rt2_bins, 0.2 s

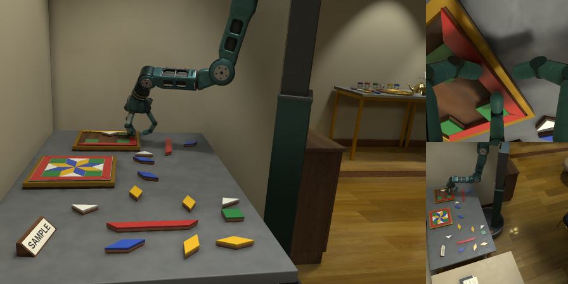R 459 22 29, 1 0 -100, -81 58 0, 41, tips 0 -29 137, 25 15 136, -25 14 136. Base. Camera -150 1350 419, 22 -94 -27, -97 -24 7

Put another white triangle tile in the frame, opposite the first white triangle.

0 127 127 124 128 128 128 183 128 128 128 128 128 128 128 128 128 128 128 128
